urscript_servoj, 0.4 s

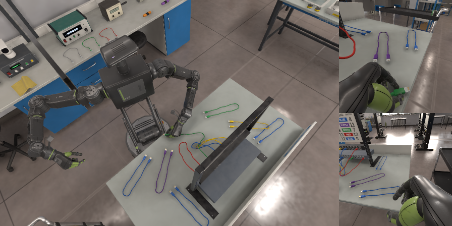R joints 85 108 -82 103 138 -65 -11, 329 -421 287, -12 63 -77, 98 18 0, 14, tips 15 26 124, 15 67 125, 6 44 74, -10 40 66, -22 39 60. L joints 0 52 -34 115 78 -40 6, 313 112 12, -30 -57 -76, -88 48 -1, 3, tips 17 -34 123, 16 -60 124, 7 -43 67, -10 -41 60, -21 -40 54. Torso joints 450. Base. Camera 859 -54 1322, -47 17 -87, 44 90 -6
servoj([1.4758, 1.8833, -1.4394, 1.7938, 2.4072, -1.1335, -0.2004]) # right
rq_move(218) # right
set_thumb([0.015, 0.026, 0.124]) # right
set_index([0.015, 0.067, 0.125]) # right
set_middle([0.006, 0.044, 0.074]) # right
set_ring([-0.010, 0.040, 0.066]) # right
set_little([-0.022, 0.039, 0.060]) # right
servoj([0.0068, 0.8997, -0.5876, 2.0073, 1.3606, -0.6915, 0.1127]) # left
rq_move(247) # left
set_thumb([0.017, -0.034, 0.123]) # left
set_index([0.016, -0.060, 0.124]) # left
set_middle([0.007, -0.043, 0.067]) # left
set_ring([-0.010, -0.041, 0.060]) # left
set_little([-0.021, -0.040, 0.054]) # left
set_torso([0.450])
set_base([0.000, 0.000, 0.0000])

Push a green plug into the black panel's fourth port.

servoj([1.4758, 1.8826, -1.4385, 1.7934, 2.4068, -1.1342, -0.1993]) # right
rq_move(217) # right
set_thumb([0.015, 0.027, 0.124]) # right
set_middle([0.006, 0.044, 0.073]) # right
set_little([-0.021, 0.039, 0.060]) # right
servoj([0.0046, 0.8996, -0.5896, 2.0060, 1.3546, -0.6919, 0.1146]) # left
rq_move(255) # left
set_thumb([0.015, -0.046, 0.120]) # left
set_index([0.018, -0.048, 0.121]) # left
set_middle([0.007, -0.044, 0.064]) # left
set_ring([-0.010, -0.042, 0.057]) # left
set_little([-0.021, -0.041, 0.052]) # left
